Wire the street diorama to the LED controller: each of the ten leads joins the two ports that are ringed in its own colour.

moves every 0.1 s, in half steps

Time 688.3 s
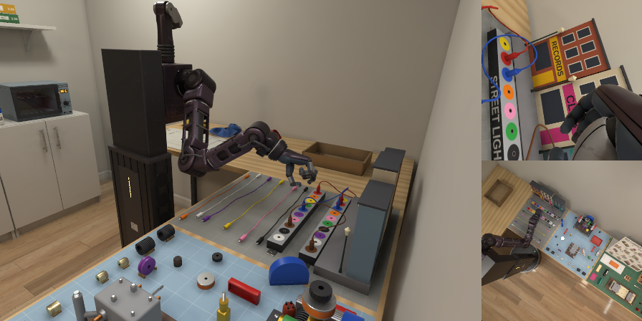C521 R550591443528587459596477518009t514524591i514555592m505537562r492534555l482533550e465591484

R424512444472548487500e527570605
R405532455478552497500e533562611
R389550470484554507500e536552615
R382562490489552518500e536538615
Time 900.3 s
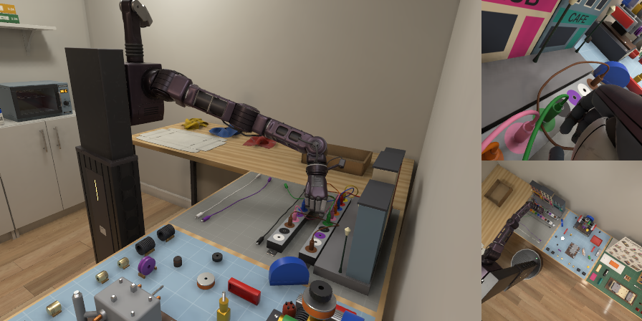C521 R564615446509600499479501402008t514525590i514554592m505536562r492534555l482533550e505555501

R496482496500490498500
R494474494498486496500
R498480488498478494500
R507488482498472492500
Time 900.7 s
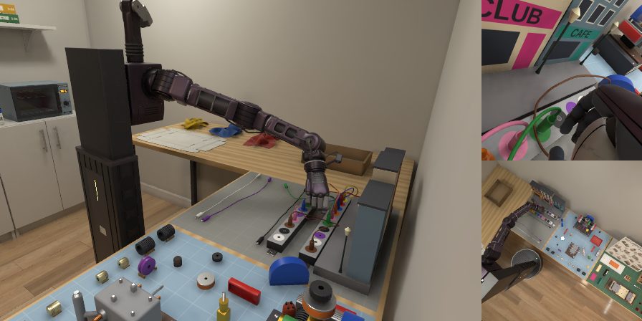C521 R564611444511599500490501400008t514525590i514554592m505536562r492534555l482533550e508554509

R511496476498470492500
R511500476500472492500
R509500482500476494500
R504500490500486496500
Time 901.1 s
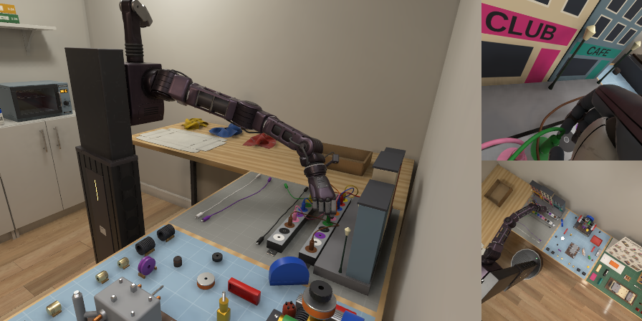C521 R567611439516599502511500401008t514525590i514554592m505536562r492534555l482533550e507553507

R502500498500494498500
hold
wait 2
Rt500505500i501494500
R498498502
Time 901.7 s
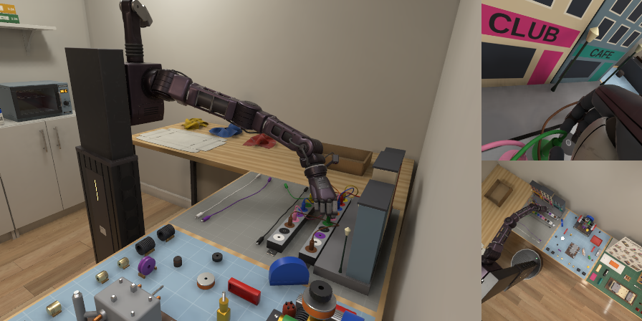C521 R568611439517598503513500401008t514525590i515554592m505536562r492534555l482533550e507553506

hold
Ri500494499
R498498502i500495499
Rt500502500i501495499
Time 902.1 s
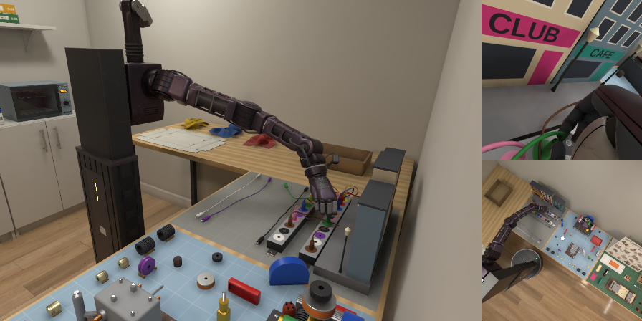C521 R568611438517598503513500401000t514529590i516546592m505536562r492534555l482533550e507553505

Rt500503500i500498500
Rt500502499i500498499
Rt501505497i501494497m500500498r500500498l500500498
R498502504t501508496i502491495m500500497
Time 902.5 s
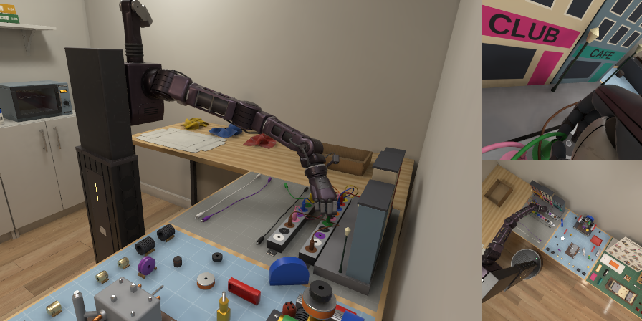C521 R568611438517598503513500401000t514530591i516545592m505536562r492534555l482533550e507553505

R498506504r500500497l500500498
R498512504m500500497l500500498
R498522502r500500498
R500528502m500500497r500500498l500500498
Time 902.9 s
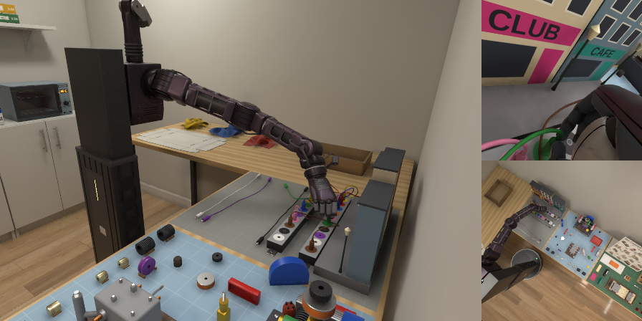C521 R568612438517598502513500401000t515530590i516545592m505536558r492534552l482533547e506554504

R500528504
R500522504m500500497r500500498l500501498
hold
R504520506m500500498r500500498l500501498
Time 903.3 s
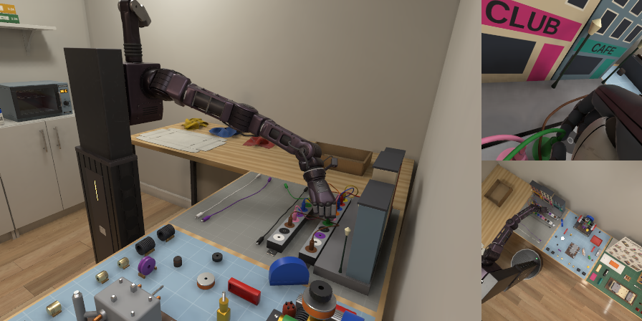C521 R567614438518598502513500401000t514529589i516544591m505536555r492534550l482534545e505556501

hold
hold
R504520506m500501499r499501499l500501499
R504522504
hold
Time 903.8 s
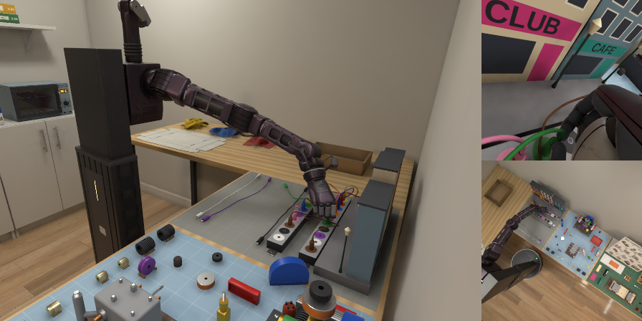C521 R567614438518598502513500401000t514529589i516544590m505537553r491535548l482535543e505556501

R504524504
Ri501493497r500501499
hold
hold
R502512504t501505499i501496499
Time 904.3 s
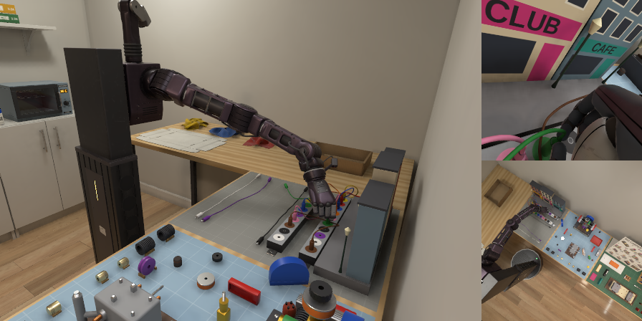C521 R567614438518598502513500401000t514528589i516544590m505537553r491536547l482535543e505556500

R498502504t500500501i500499500r500499500
R500496504t500498500i500502500
R498488502t499495500i499505500e506486508
R484478501500498500500t500495501
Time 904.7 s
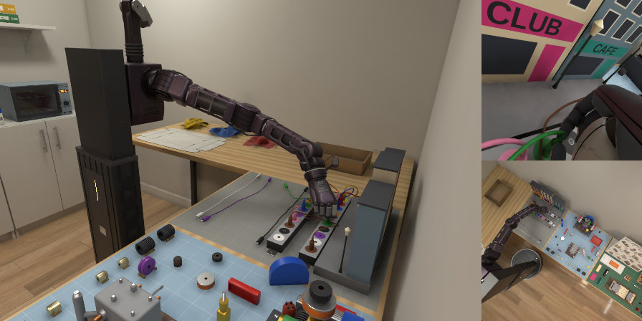C521 R568613438517599503513501401003t514526589i516546590m505537553r492535547l482535543e506554504

R470464499500496500500t500497500i499506500m500500501r500500501l500500501
R466442501498490504500t500501501i499505501m500499505l500500502
R468422501498484508500i499504501m500500505r500499505l500499503
R462420513498478510500m500500505r500499504l501498505
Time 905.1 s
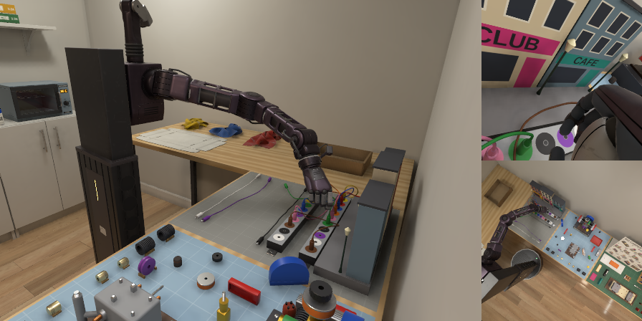C521 R563604437515599503519500402008t514524590i515552591m505537556r492535548l481535544e511544512

R451428526498476510500i500502501m500500505
R441446546496474510500t501499500r500500502l500499502e508438568
R430466560496474508500m500500502r500500502l500500501
R428478566498476508500m500500501l500500501
